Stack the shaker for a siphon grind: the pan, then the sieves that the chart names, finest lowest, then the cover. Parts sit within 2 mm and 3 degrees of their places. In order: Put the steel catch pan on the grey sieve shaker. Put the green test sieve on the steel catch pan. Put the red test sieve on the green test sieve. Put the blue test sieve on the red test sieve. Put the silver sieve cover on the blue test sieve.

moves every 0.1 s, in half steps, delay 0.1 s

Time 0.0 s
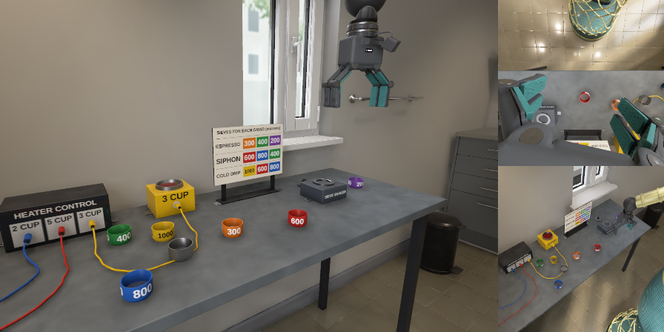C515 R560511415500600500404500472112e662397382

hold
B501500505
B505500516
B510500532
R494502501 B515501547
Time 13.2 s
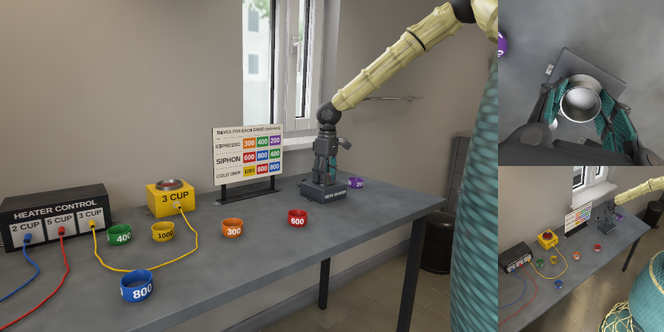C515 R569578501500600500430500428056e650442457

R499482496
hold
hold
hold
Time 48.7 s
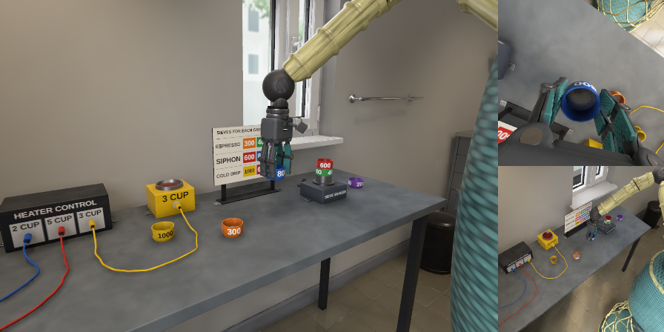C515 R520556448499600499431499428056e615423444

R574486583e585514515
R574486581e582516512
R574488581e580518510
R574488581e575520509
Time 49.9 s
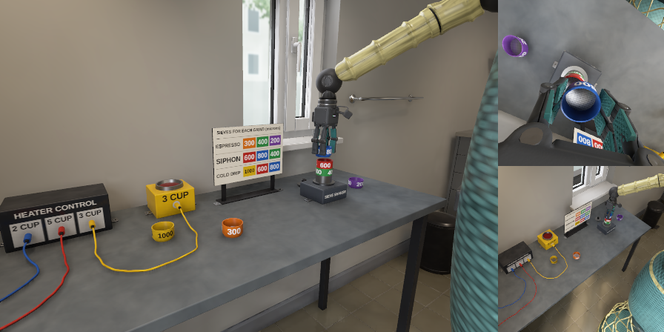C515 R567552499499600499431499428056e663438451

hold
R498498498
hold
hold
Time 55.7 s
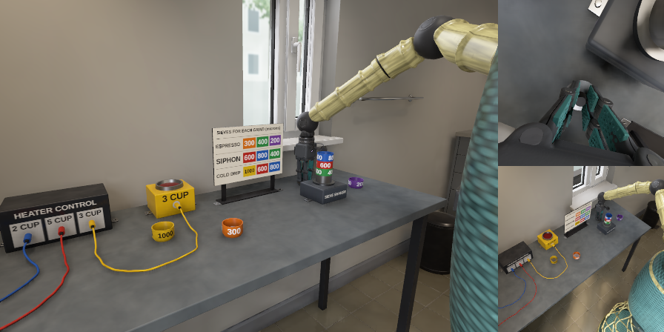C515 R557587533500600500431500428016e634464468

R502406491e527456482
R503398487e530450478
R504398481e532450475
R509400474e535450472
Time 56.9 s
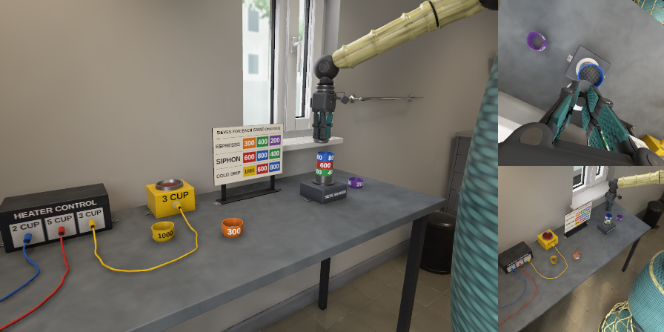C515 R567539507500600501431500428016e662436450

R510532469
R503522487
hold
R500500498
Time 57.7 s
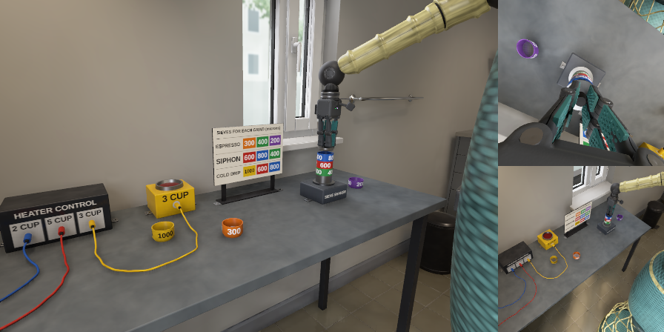C515 R569545501500600500431500428016e665436449

R500518500
R500514500
R500510498
R500508498
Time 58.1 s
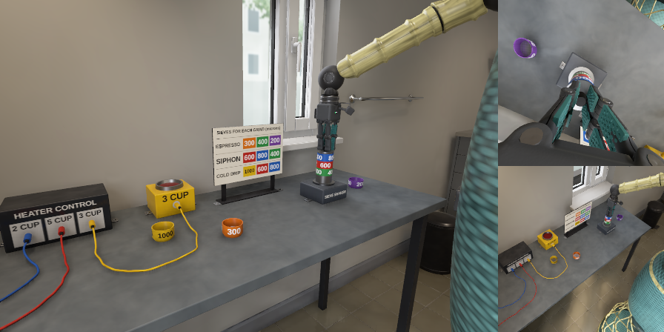C515 R569549501500600500431500428016e664437450

Re503508504
R500502498
hold
hold
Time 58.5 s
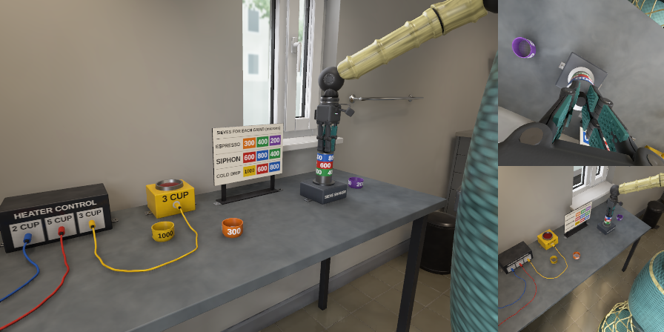C515 R569549501500600500431500428016e664438450

R498502498500500500534
hold
hold
hold
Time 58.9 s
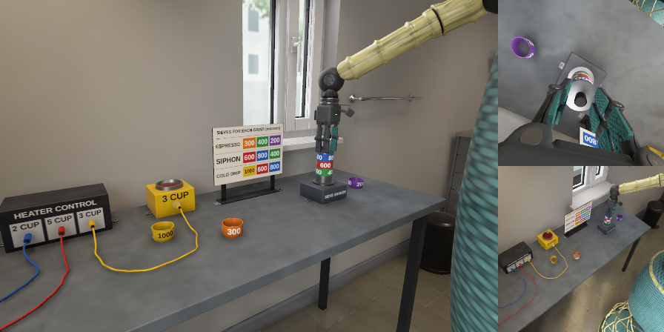C515 R569550501500600500431500428049e664438451

hold
hold
R500488500500500500540
R500470500500500500540
R503446495500500500540
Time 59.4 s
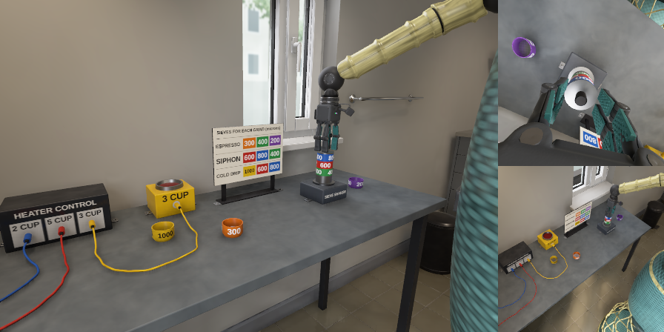C515 R569548501500600500431500428064e664438450

R506426491500500500536e524478477
R518424480e537480472
R534438467e550484467
R539456461e555490468
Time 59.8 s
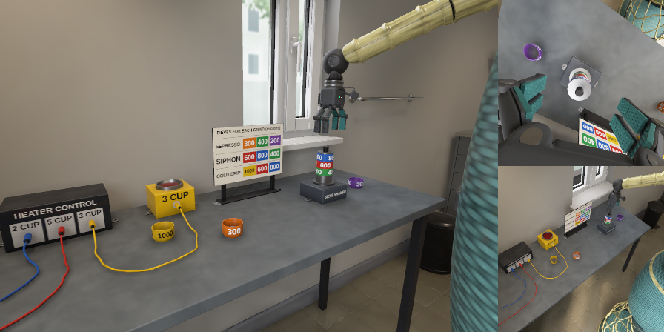C515 R572534499499600500431500428112e670433445

R534472467e544494477
R520486478e526496487
R506494489e509500494
R502500498500500498500
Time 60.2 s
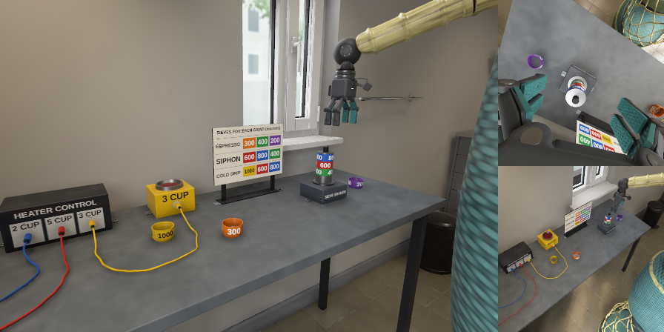C515 R578528492499600500431500428112e679432440

R500500500
hold
hold
hold
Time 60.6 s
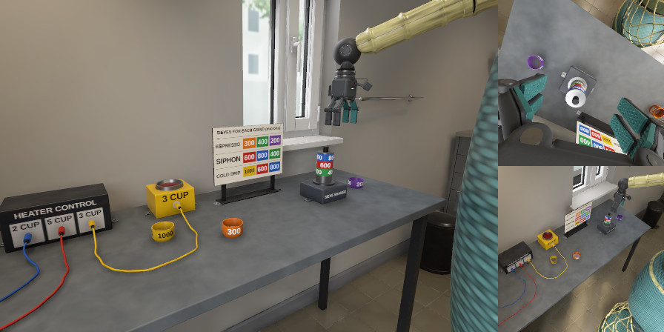C515 R578528493500600500431500428112e679432440

hold
hold
hold
hold
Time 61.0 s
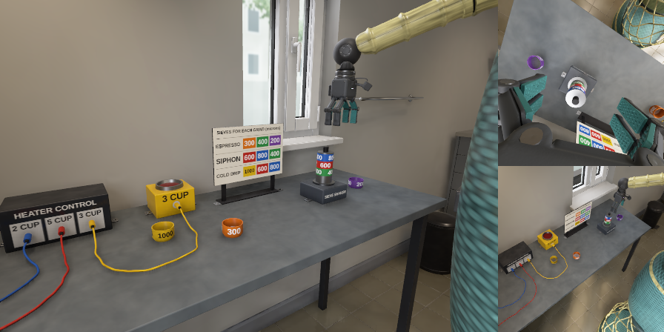C515 R578529493500600500430500428112e679432440

hold
hold
hold
hold
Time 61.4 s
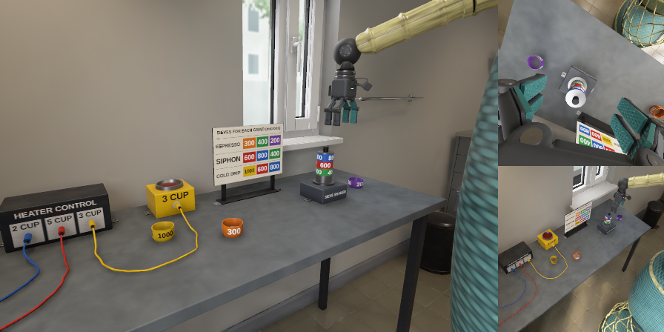C515 R578529493500600500430500428112e679432440

done
